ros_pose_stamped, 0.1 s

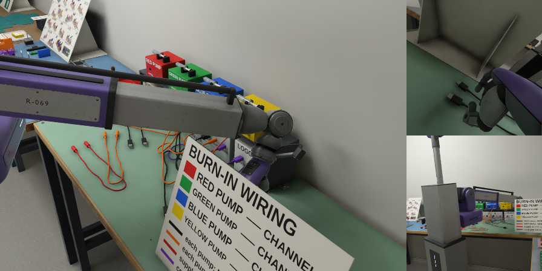R 707 -151 850, 9 -20 -98, -91 -42 0, 9, tips 17 28 104, 18 68 105, 6 37 87, -8 31 78, -18 32 70. Base. Camera 443 -879 1530, 16 84 -51, 98 -19 -1
pose: {position: {x: 0.7070, y: -0.1514, z: 0.8499}, orientation: {x: 0.839, y: -0.534, z: 0.093, w: 0.060}}
gripper: {position: 0.0090}
thumb: {thumb_x: 0.0174, thumb_y: 0.0282, thumb_z: 0.1036}
index: {index_x: 0.0179, index_y: 0.0677, index_z: 0.1049}
middle: {middle_x: 0.0064, middle_y: 0.0366, middle_z: 0.0868}
ring: {ring_x: -0.0083, ring_y: 0.0312, ring_z: 0.0781}
little: {little_x: -0.0182, little_y: 0.0321, little_z: 0.0702}
base: {forward: 0.0000, left: 0.0000, turn_left: 0.000}

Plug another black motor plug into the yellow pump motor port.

pose: {position: {x: 0.7095, y: -0.1569, z: 0.8410}, orientation: {x: 0.838, y: -0.533, z: 0.098, w: 0.060}}
thumb: {thumb_x: 0.0173, thumb_y: 0.0281, thumb_z: 0.1036}
index: {index_x: 0.0179, index_y: 0.0678, index_z: 0.1049}
middle: {middle_x: 0.0065, middle_y: 0.0365, middle_z: 0.0862}
ring: {ring_x: -0.0084, ring_y: 0.0310, ring_z: 0.0778}
little: {little_x: -0.0178, little_y: 0.0322, little_z: 0.0700}
